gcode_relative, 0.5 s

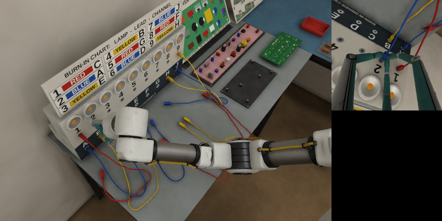R 721 -10 157, 61 -6 -79, 10 99 0, 6, tips 0 -17 199, 5 4 197, -5 4 198. Base. Camera 266 264 957, 32 -48 -82, -82 -57 1

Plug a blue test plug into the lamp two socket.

G91 G1 X9.5 Y2.3 Z-2.5 A0.1 B2.6 C-3.0 S18.3
M100 (thumb) 0.0 6.0 -4.0
M100 (index) -3.9 -2.0 -2.0
M100 (middle) 3.0 -3.0 -1.9
